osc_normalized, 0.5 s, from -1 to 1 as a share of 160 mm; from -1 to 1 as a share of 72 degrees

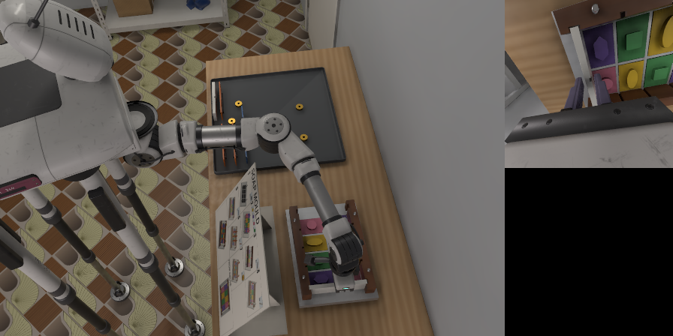R 615 -475 81, 0 -1 -100, 29 96 -1, 21. Base. Camera 297 -845 1336, 16 55 -82, 93 -37 -7

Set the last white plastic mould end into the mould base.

[0.095, 0.387, 0.133, 0.004, -0.003, 0.089, 0.65, 0.000, 0.000, 0.000]
